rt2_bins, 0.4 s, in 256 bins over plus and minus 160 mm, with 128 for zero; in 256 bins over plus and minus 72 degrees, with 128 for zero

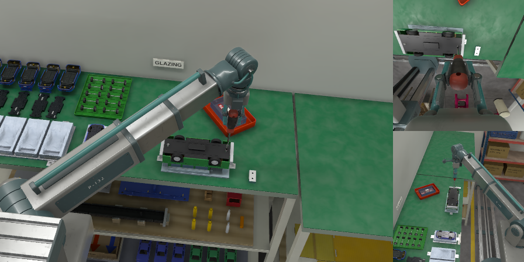R 496 -496 232, 0 0 -100, 11 -99 0, 28. Base. Camera -562 -425 1337, 67 2 -74, 9 -99 5

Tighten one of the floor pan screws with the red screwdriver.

0 126 128 128 128 128 74 194 128 128 128
